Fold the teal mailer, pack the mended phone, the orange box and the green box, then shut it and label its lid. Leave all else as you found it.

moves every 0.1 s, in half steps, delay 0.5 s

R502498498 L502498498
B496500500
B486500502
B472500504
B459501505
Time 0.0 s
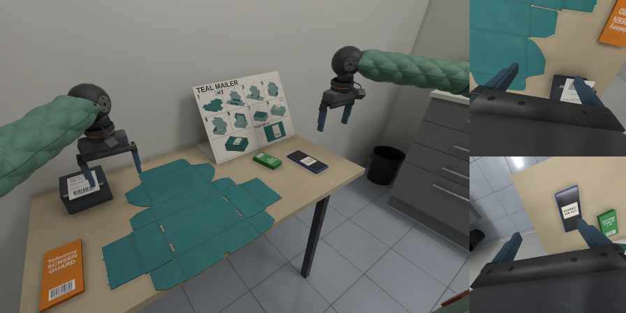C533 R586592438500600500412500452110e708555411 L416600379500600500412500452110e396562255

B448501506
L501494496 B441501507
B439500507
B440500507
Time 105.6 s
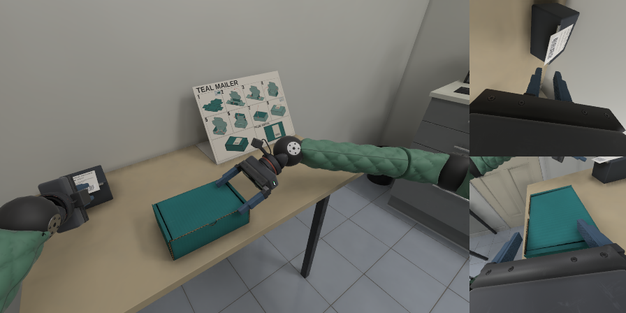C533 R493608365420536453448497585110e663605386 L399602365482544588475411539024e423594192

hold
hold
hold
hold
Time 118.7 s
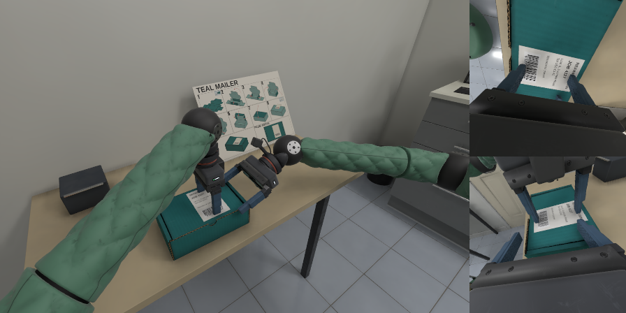C533 R494608365420537452448499585110e662605386 L481610364498600503448497585085e435584249

R587464537513500493500 L446454423e475464429
R587460537513500493500 L447454421
R587464537513500491500 L443456420
R581468537513500491500 L441454422
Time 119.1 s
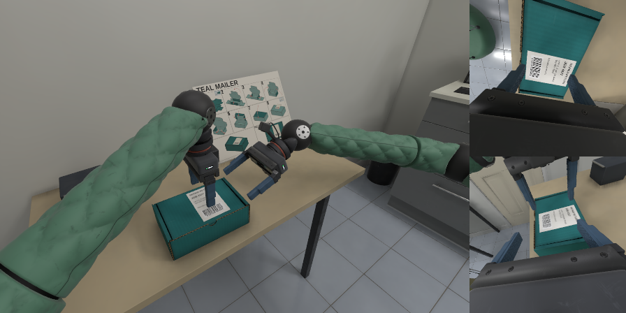C533 R501597369422540453448499585110e667598387 L478598359498600503448496585084e433573245

R551478522 L443456420
L448460425e490490439
R502498498 L466474452
L488488482
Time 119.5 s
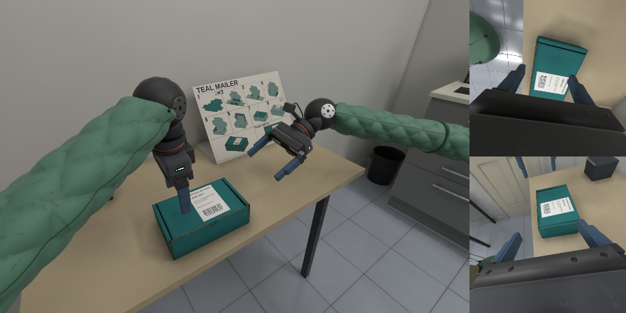C533 R519589377424548457448493585110e682589387 L466588343498600503448496585084e427565228

hold
hold
hold
hold
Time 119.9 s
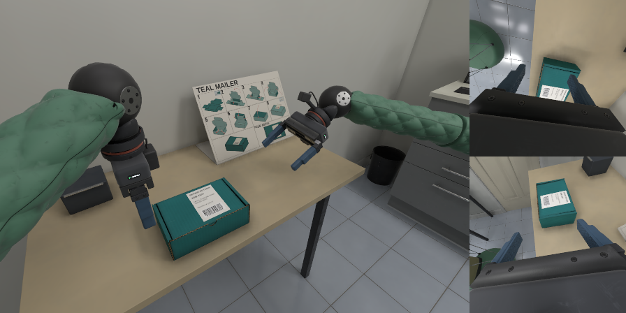C533 R528586381425553460448491585110e690586386 L454580327498600503448496585084e423563209

hold
R502498500
hold
hold
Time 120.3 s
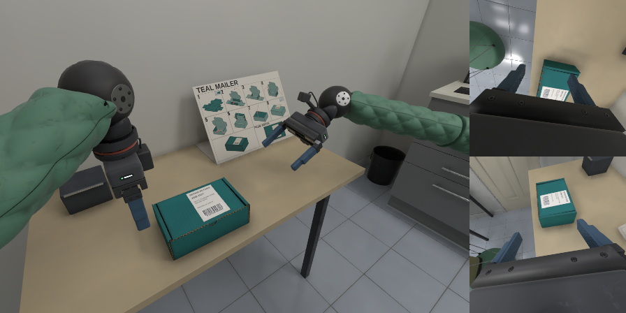C533 R528586381425552459448491585110e690585386 L454580327498600503448497585084e423563209

hold
hold
hold
hold
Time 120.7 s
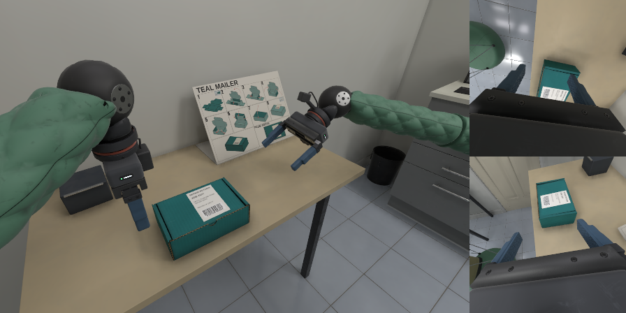C533 R528586381425552459448491585110e690585386 L454580327498600503448497585084e423563209

hold
hold
hold
hold
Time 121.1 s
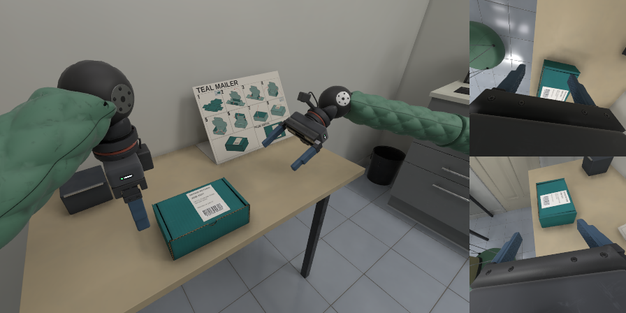C533 R528586381425552459448491585110e690585386 L454580327498600503448497585084e423563209

done
